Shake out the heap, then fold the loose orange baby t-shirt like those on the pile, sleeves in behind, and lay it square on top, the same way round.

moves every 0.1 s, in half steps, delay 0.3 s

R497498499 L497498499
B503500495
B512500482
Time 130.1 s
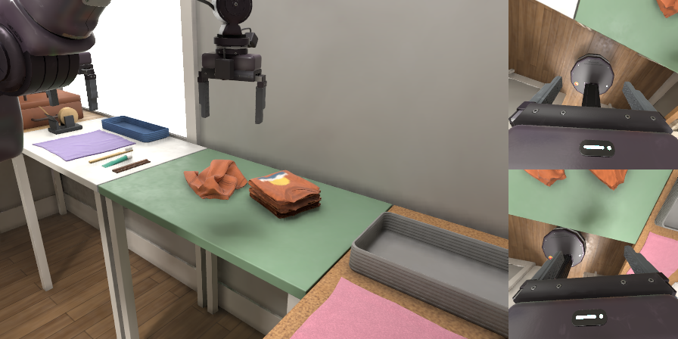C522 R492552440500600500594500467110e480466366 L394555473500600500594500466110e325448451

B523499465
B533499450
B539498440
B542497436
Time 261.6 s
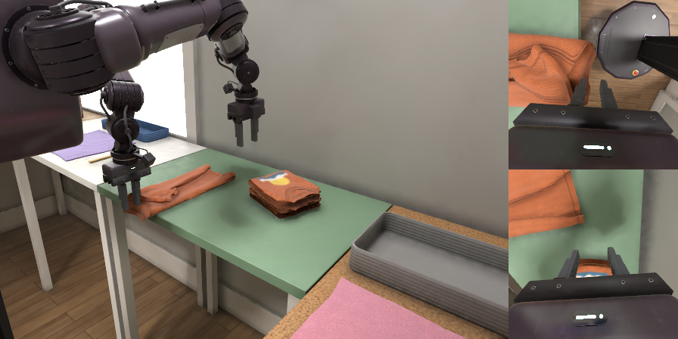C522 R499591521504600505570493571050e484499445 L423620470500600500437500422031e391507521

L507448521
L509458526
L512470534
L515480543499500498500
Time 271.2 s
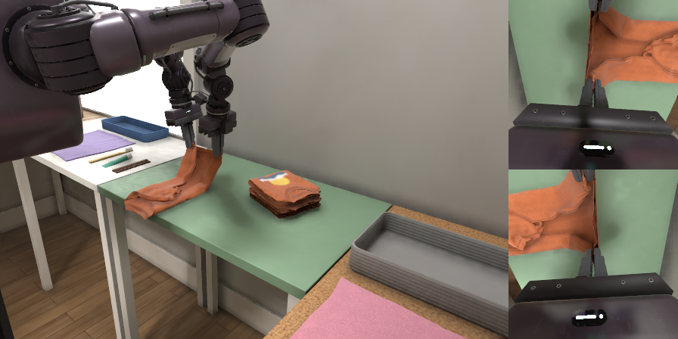C522 R475596512497598517563488577004e496500433 L452596530518598501438512423003e369502531

R459474449509500495500 L459474449506502492500
R458482447509500495500e512486473 L458482447507502491500e463488502
R456488448511498494500e508486476 L458488447507500491500
R455496444511498494500e508494480 L456496446508500493500
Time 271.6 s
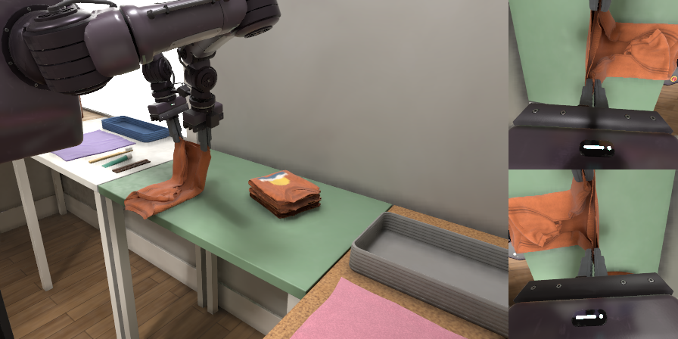C522 R467590501501597524562481576004e500496424 L444590520524597506438520424003e359500532

R455502444509500495500e508500487 L456502446508500493500
R456508448509500495500e503502497 L458508447507502491500
R457514449511500494500e499504504 L459514449507502491500
R459520451511498494500 L460520453507500491500
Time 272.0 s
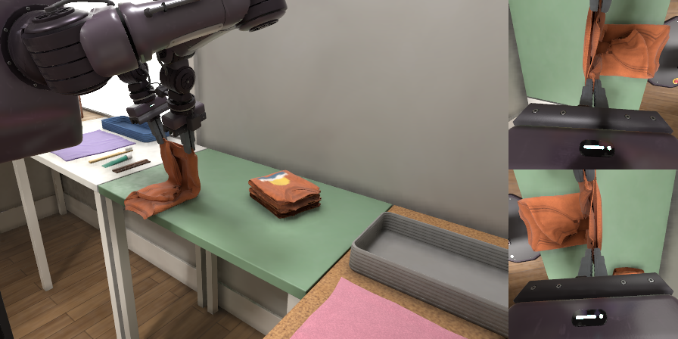C522 R457589490505595531561472574003e502494420 L435589508530595512440528425003e353498532

R463524454510498492500 L463524454509500490500
R466530459510500492500 L466530457509500490500
R470534462511500494500 L470534462507502491500
R473536465511500494500 L474536467508502493500
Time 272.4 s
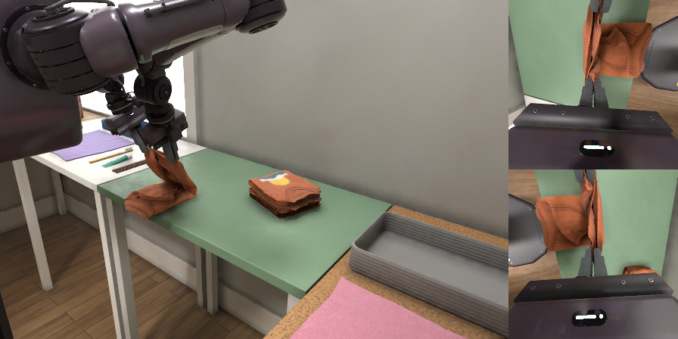C522 R449593479509592539559463572003e501496422 L426593497537591517442537428003e352501533

R474538469510500492500 L477538470510500492500
R480540473510498492500e475530545 L480538473507500491500
R482538479509498495500 L484538478507502491500
R486536484509500495500 L488538483508502493500e515534499
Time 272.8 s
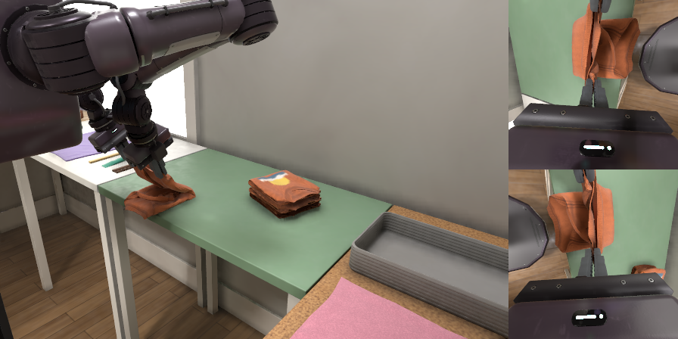C522 R443601472514588546557455569003e497502432 L420601490542588523444545431003e358508534

R488538485509500495500 L490538484508500493500e516528498
R492536488509500495500 L493534487506500494500e512518498
R495532491506500494500 L494532489506502494500e520502495
R496530495506500494500 L495528493504502494500
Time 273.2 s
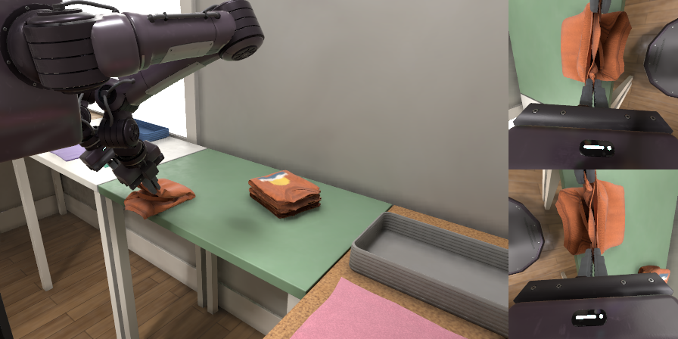C522 R440610468516584552554448566003e492510440 L418610487547584527446552434003e361516534

R497524497507500495500 L499522496504500494500
R499514496 L501514497
hold
hold
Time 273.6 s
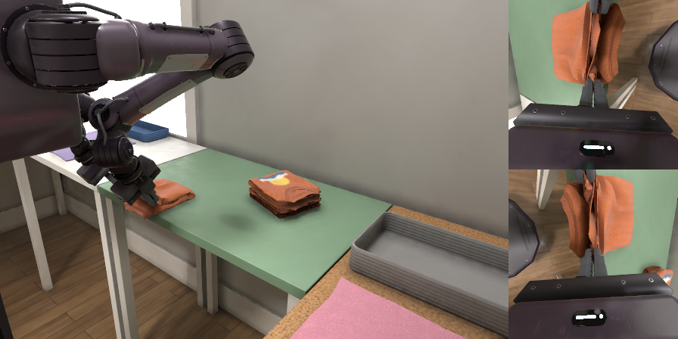C522 R439616467520581556552443564003e488519444 L417616486551581530448557436003e368515532

hold
hold
hold
R498498501
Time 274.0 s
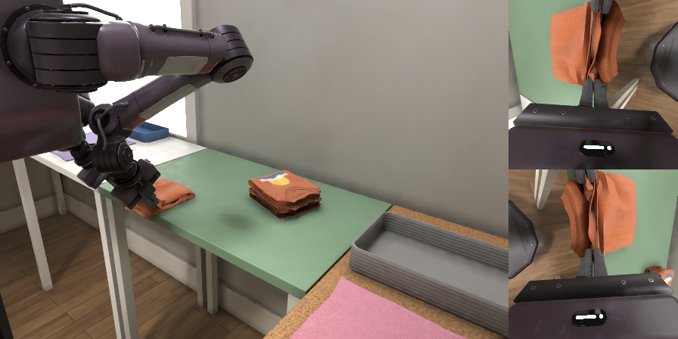C522 R439617467520580556552443563003e488520444 L417617486551580530448557436003e369514532

hold
hold
hold
hold
R499498498 L501498497
